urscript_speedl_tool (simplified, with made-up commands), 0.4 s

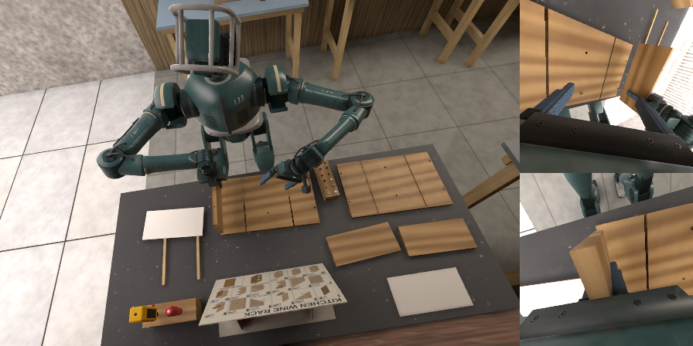R -264 1006 501, 0 100 0, 99 0 11, 16. L -17 915 452, -61 79 -7, -78 -62 -10, 110. Base. Camera 1105, -7 87 48, 100 8 0

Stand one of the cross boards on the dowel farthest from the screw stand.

right: speedl(in_tool([-0.002, -0.003, 0.034, 0.00, 0.00, 0.00]), a=5)
right: rq_move(254)
left: speedl(in_tool([0.006, 0.121, 0.157, 0.00, 0.00, 0.00]), a=5)
left: rq_move(0)
set_base([0.000, 0.000, 0.000])
